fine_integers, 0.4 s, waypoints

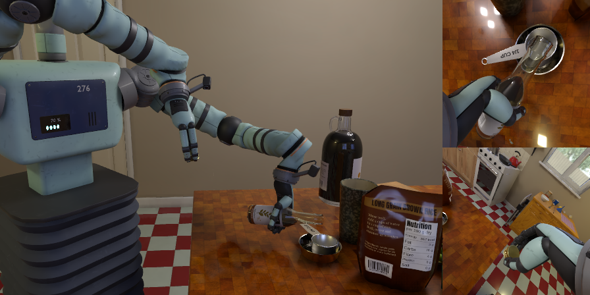R 396 103 249, 4 17 -98, 76 -64 -7, 21, tips 13 22 104, 18 56 105, 3 55 105. L 501 262 52, 2 -83 -56, 8 -55 83, 5, tips 13 -28 101, 17 -48 102, 3 -43 97. Camera 878 -349 429, -64 73 -25, 75 66 0
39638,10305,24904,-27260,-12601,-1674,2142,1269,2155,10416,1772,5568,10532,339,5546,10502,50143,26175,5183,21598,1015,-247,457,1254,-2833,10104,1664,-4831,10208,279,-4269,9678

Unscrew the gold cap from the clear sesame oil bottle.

39608,10288,24919,-27261,-12601,-1675,637,1474,4243,9718,1695,4207,10101,401,4758,10250,50086,26151,5236,21636,1103,-406,0,1787,-5459,8982,1665,-3529,9792,399,-3967,9512
